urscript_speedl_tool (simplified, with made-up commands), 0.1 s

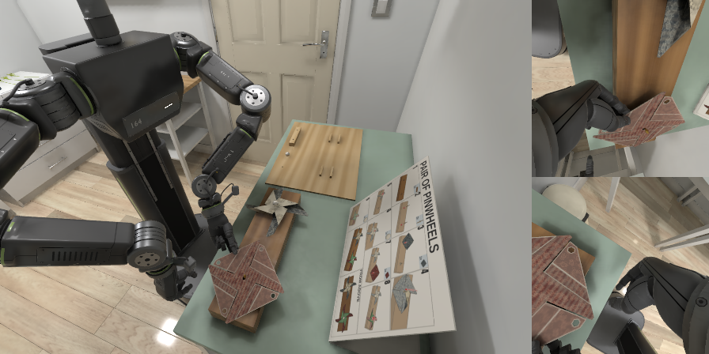R -226 599 281, 32 80 51, -42 61 -68, 8, tips 12 25 104, 13 53 106, 5 37 62, -8 34 55, -18 33 50. L -125 607 365, 41 20 -89, 4 -98 -20, 0, tips 13 -32 105, 20 -42 105, 5 -44 105, -9 -36 47, -18 -35 43. Base. Camera 1438, -4 67 74, 100 6 0

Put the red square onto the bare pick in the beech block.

right: speedl(in_tool([0.000, 0.000, 0.000, 0.00, 0.00, 0.00]), a=5)
right: rq_move(231)
right: set_thumb([0.000, 0.000, 0.000])
right: set_index([0.000, 0.000, 0.000])
right: set_middle([0.000, 0.000, 0.000])
right: set_ring([0.000, 0.000, 0.000])
right: set_little([0.000, 0.000, 0.000])
left: speedl(in_tool([0.004, 0.001, -0.002, 0.00, 0.00, 0.00]), a=5)
left: rq_move(250)
left: set_thumb([0.000, 0.000, 0.000])
left: set_index([-0.005, -0.018, 0.010])
left: set_middle([0.000, -0.011, 0.001])
left: set_ring([0.000, 0.000, 0.000])
left: set_little([0.000, 0.000, 0.000])
set_base([0.000, 0.000, 0.00])
